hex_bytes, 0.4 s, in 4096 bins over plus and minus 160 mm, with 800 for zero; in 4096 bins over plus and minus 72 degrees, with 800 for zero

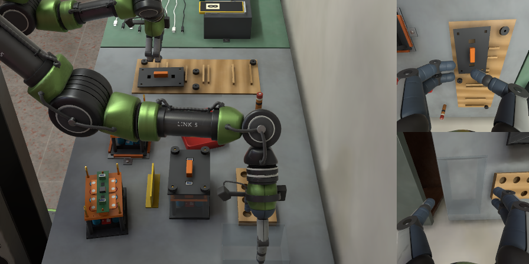R 118 878 633, 0 100 0, -4 0 100, 109, tips 0 -63 146, 12 63 146, -12 63 147. L -126 886 1272, 0 100 -1, 14 1 99, 25, tips 0 21 129, 12 -20 131, -12 -20 131. Base. Camera 1004, 0 69 73, 100 0 0

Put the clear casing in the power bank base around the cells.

8008008008008008002278008008008008008008008008007D08BB8077FE801781CEB800800800800800800800800800800800800
